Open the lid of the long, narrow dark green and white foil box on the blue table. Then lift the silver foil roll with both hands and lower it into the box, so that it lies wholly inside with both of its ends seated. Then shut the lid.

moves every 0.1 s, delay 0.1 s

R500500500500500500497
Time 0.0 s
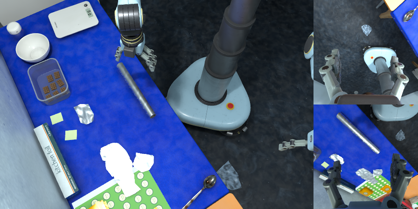C566 R480702381500600500597500476104e477670455 L609701299500600500403501523104e626669373

R495500494499505500500
R487499485498512500495
R482499480497516499500
R480500479497518499497
R480499479497518499500
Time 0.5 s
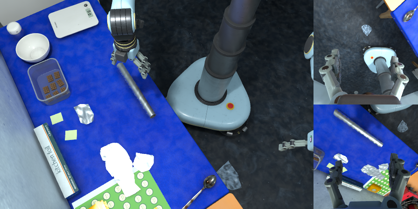C566 R474702374501600498591498459097e474669452 L609701299500600500403501523104e626669373

R480499479496518499497
R480499480496518499500
R479499480496518499497
R479499481496518499500
R479499482497518499497
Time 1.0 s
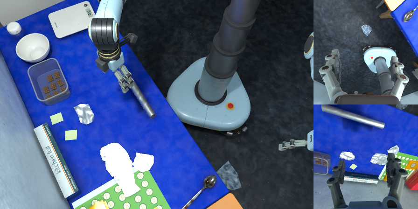C566 R463702363501600491572493431090e469666445 L609701299500600500403501523104e626669373

R478499482497517499500
R478499482496517498500
R478500483496518498500
R478500484496518498495
R478499485496518498500
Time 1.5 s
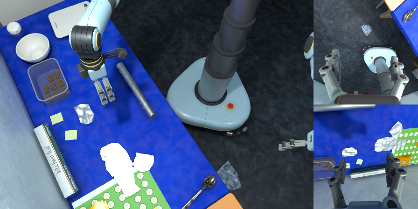C566 R451702354501599486545487412085e465662438 L609701299500600500403501523104e626669373

R478499485496517498497
R477499486496517498500
R477499486495518498497
R477499487495518498500
R477499488496517498500
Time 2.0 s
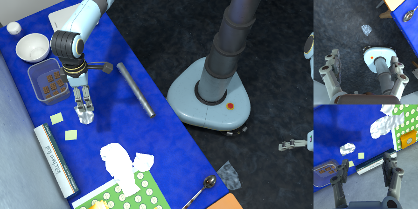C566 R438702346500598478513478403076e462659433 L609701299500600500403501523104e626669373

R477498488496517497500
R477498488495517497495
R477496489495517497500
R477495491495518497500
R477494491495518497500
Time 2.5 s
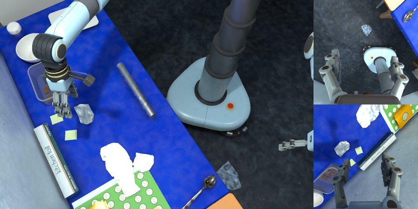C566 R426700339498596471481471406071e459656428 L609701299500600500403501523104e626669373

R477494491495517497500
R477494492496517496500
R476493493495517496500
R476492494495517496500
R477492495495517496500
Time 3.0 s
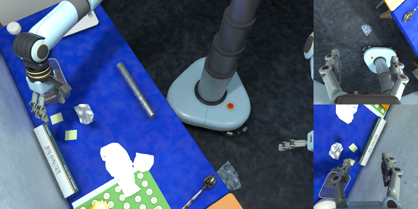C566 R413697335494593465450467420071e456651424 L609701299500600500403501523104e626669373

R478492495495517496500
R478492496495516496500
R477491496494516496500
R477492496494517496500
R483494498496513497500
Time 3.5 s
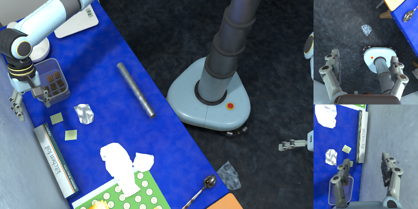C566 R401693332490590458425466443071e453646420 L609701299500600500403501523104e626669373

R493496499
hold
R501500500500500500500
hold
hold
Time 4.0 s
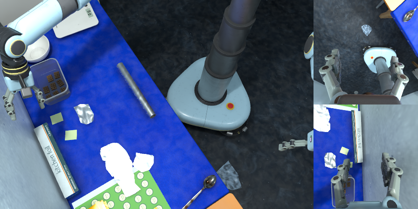C566 R397692332489589457420466451071e453644419 L609701299500600500403501523104e626669373

R500501500 L500501501
R500505501e500506500 L500505501e500506500
R500511501e499512501 L500511500e500512500
R500516500e499518501 L500516500e500518499
R500520500e499521500 L500520500e500521500
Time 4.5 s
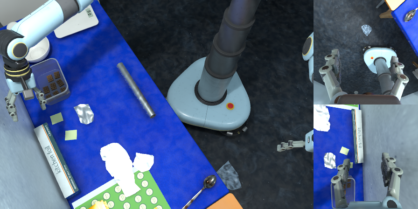C566 R397696332489589457420466451071e453647419 L609704299500600500403501523104e626672373

R500525500e500523500 L501525501e500523501
R500527500e501523500 L501527500e501523501
R501525500e500523500 L500525500e500522500
R501521501e499522501 L500521500e500522500
R500520501e499521501 L500520501e500522500
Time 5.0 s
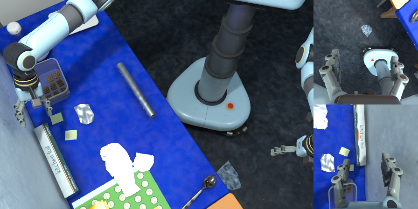C566 R398709332489589457420466451071e453659419 L609718299501600500403501523104e626684374

R500519501e499521501 L500519501e500521499
R500520500e499521500 L500520500e500521499
R500520500e499521500 L500520500e500521499
R500520500e499521500 L501521500e500522500
R500519501e498521501 L501520500e500522499
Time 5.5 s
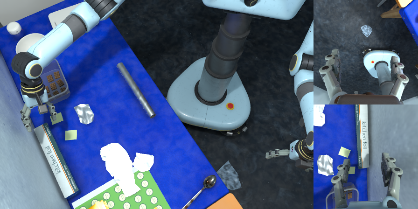C566 R397720332489589457420466451071e452670419 L609729300500600500403501523104e626695373

R500520501e498521501 L500522501501500500500e500522499
R500520500e499521501 L500524502e500522500
R500520500e499521501 L500525502501500500500e500522501
R500518500e498521501 L501524502e500522500
R500520500e498521501 L501526502501500499500e500523500
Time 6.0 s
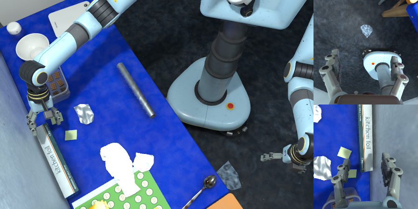C566 R397732332489589457420466451071e451682420 L609741300501600501403500523104e626707373

R501521500e498522501 L501527502502500499500e500523500
R501520500e498522502 L500527502e500523500
R500517501e497521502 L501524503501500500500e500523500
R500514501e496519502 L501520503501500500500e500523500
R500509500e497515502 L501514502e500517499
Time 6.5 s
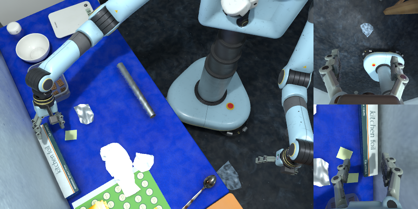C566 R397742332489589457420466451071e450693421 L609755301502600504403501523104e626720374

hold
L500501500
hold
hold
hold
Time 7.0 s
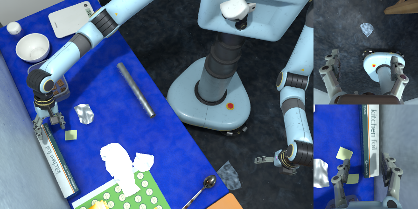C566 R397743332489589457420466451071e449697421 L609758301502600504403501523104e626724373

hold
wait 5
R498505495500500500496
R496510490
R495513487
R495513487
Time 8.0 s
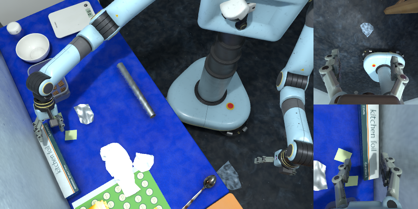C566 R396746330489589457420466451067e451697418 L609758301502600504403501523104e626724374

R495513488
R496513489
R497514490
R497515491
R498515492
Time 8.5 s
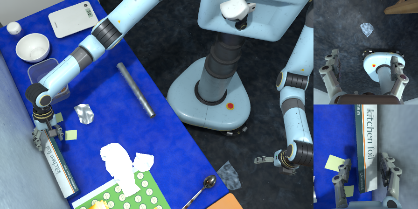C566 R394753323489590457420467451067e454695406 L609758301502600504403501523104e626724374

R498513494
R499509497
R501508498500500500479
hold
R501507500
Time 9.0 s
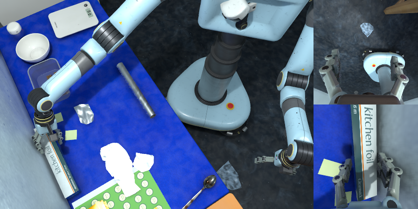C566 R393756321486589456420464452065e455694402 L609758302501600504403500523104e626724374

hold
hold
hold
R505499501
R509489503
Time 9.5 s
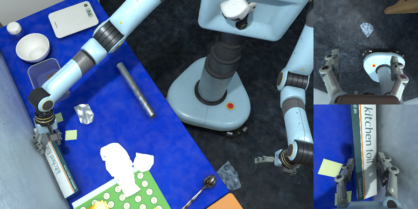C566 R393756321486589456420463452054e455694403 L610758302501600504403500523104e626724374

R515479506
R518472508
R513481507
hold
hold
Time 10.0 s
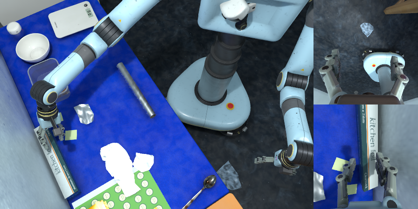C566 R399747324487589456420464451048e454698412 L609758302501600504403500523104e626724373

hold
R498505500500500500522
R496512499
R496516498
R496515499
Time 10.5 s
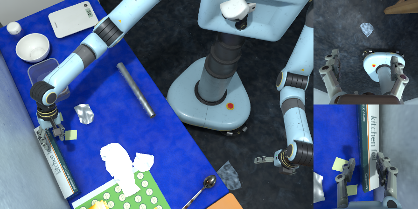C566 R398749323488589456420465451055e454698411 L609758301502600504403501523104e626724374

R497513499500500500500
R498511499
R501506501
R504501503
R506499504
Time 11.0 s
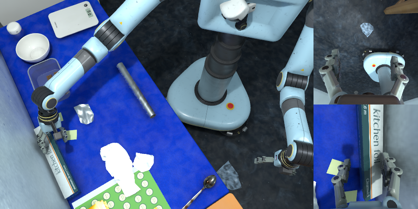C566 R397756323488589457420466451070e455698408 L609758301502600504403501523104e626724374

R506500504
R506500504
R505499504
R503496502
R501494501
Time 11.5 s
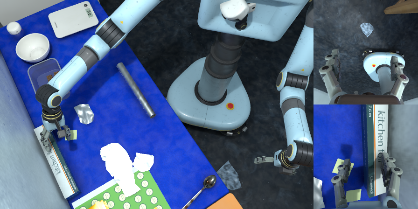C566 R400756325488589457420465451070e456701412 L609758301502600504403501523104e626724373

R497494500
R494497500
R493499499
R494499500
R496499500
